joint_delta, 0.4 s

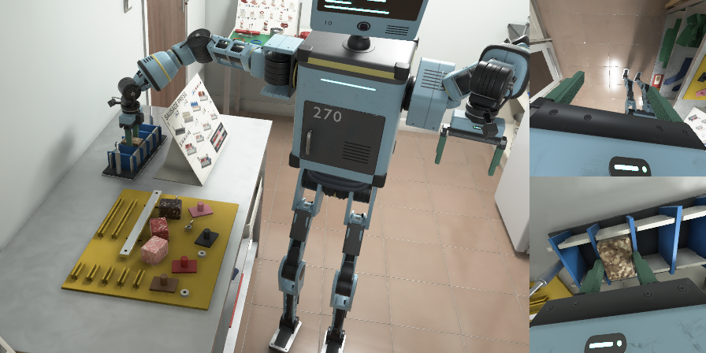R joints 95 111 -119 71 -78 61 40, 86 -782 96, 0 -1 -100, -99 -12 0, 50. L joints -27 144 38 74 134 -93 18, 479 354 505, 0 0 -100, 0 -100 0, 110. Torso joints 518. Base. Camera 1676 225 1130, -81 -24 -54, -33 94 7

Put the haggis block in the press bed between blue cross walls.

R500500500498501500498511 L501500500500500500500500 B500500500
